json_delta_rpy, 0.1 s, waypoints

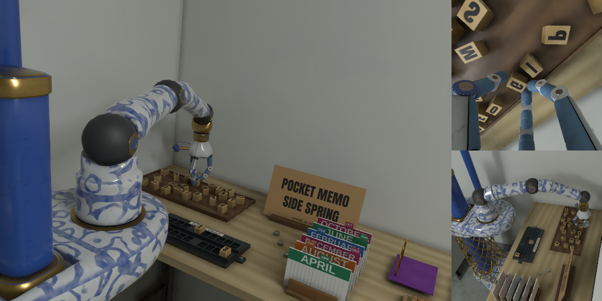R 688 174 36, 3 0 -100, 98 20 3, 26, tips 0 -43 147, 8 5 147, -9 5 146. Base. Camera -536 -602 611, 84 46 -30, 51 -86 10

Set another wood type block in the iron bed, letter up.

{"arm": {"position": {"x": -0.5, "y": 0.2, "z": -0.4}, "grip": 0.15, "thumb": {"thumb_x": 0.0, "thumb_y": 9.0, "thumb_z": 0.0}, "index": {"index_x": 0.1, "index_y": -0.4, "index_z": 0.0}, "middle": {"middle_x": -0.1, "middle_y": 0.1, "middle_z": 0.0}}, "base": {"forward": -0.1, "left": 0.1, "turn_left": 0.0}}
